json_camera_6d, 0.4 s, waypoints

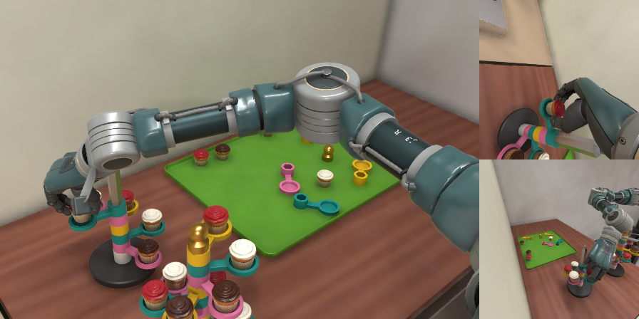R -283 85 944, 4 59 80, -98 -14 15, 32, tips 14 23 124, 24 69 125, 6 70 125, -10 41 59, -22 41 54. Base. Camera 778, 4 -83 -56
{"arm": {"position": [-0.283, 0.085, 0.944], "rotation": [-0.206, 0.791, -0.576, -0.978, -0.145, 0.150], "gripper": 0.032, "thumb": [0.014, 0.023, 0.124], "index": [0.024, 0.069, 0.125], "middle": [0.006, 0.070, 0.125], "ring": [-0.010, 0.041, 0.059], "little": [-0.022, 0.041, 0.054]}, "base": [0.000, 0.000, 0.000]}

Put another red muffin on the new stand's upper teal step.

{"arm": {"position": [-0.284, 0.094, 0.949], "rotation": [-0.206, 0.791, -0.576, -0.978, -0.146, 0.150], "gripper": 0.017, "thumb": [0.014, 0.029, 0.123], "index": [0.024, 0.066, 0.125], "middle": [0.006, 0.067, 0.124], "ring": [-0.010, 0.041, 0.059], "little": [-0.021, 0.040, 0.054]}, "base": [0.000, 0.000, 0.000]}
